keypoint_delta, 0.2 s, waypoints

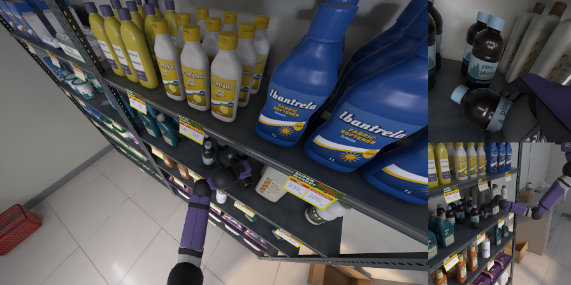R 126 649 355, 1 93 37, 90 -17 41, 60, tips 16 9 123, 21 84 123, 4 84 123, -12 84 119, -28 86 105. Base. Head 33 51. Camera 1864, 0 78 63, 100 0 0

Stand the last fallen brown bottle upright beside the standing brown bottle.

R481477500511491526485495510t501533492i499481499m500489498r500496500l501498500 B500500500
